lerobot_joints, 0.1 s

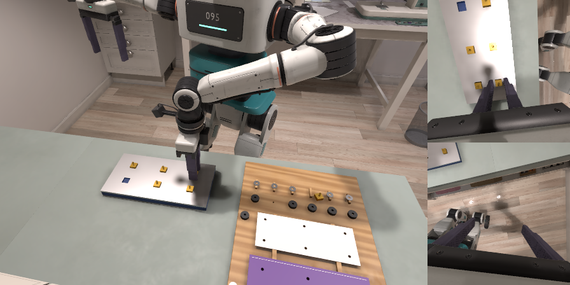R joints 118 79 -88 128 -66 110 -127, 299 -329 230, 0 0 -100, 0 -100 0, 128. L joints 101 29 -113 96 -82 71 -5, 468 127 35, 0 0 -100, -94 -35 0, 28. Torso joints 318. Base. Camera 857 422 587, -64 -38 -67, -51 86 0
{"right_j1.pos": 118.4, "right_j2.pos": 79.5, "right_j3.pos": -87.8, "right_j4.pos": 128.3, "right_j5.pos": -66.3, "right_j6.pos": 109.7, "right_j7.pos": -126.8, "right_grip.pos": 100, "left_j1.pos": 100.8, "left_j2.pos": 28.9, "left_j3.pos": -113.3, "left_j4.pos": 96.4, "left_j5.pos": -82.2, "left_j6.pos": 71.3, "left_j7.pos": -5.1, "left_grip.pos": 22, "t1.pos": 318.0, "forward.pos": 0.0, "left.pos": 0.0, "turn_left.pos": 0.0}

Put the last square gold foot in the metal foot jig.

{"right_j1.pos": 118.4, "right_j2.pos": 79.5, "right_j3.pos": -87.9, "right_j4.pos": 128.3, "right_j5.pos": -66.3, "right_j6.pos": 109.7, "right_j7.pos": -126.8, "right_grip.pos": 100, "left_j1.pos": 102.6, "left_j2.pos": 29.4, "left_j3.pos": -112.1, "left_j4.pos": 96.9, "left_j5.pos": -80.7, "left_j6.pos": 73.3, "left_j7.pos": -5.3, "left_grip.pos": 22, "t1.pos": 318.1, "forward.pos": 0.0, "left.pos": 0.0, "turn_left.pos": 0.0}
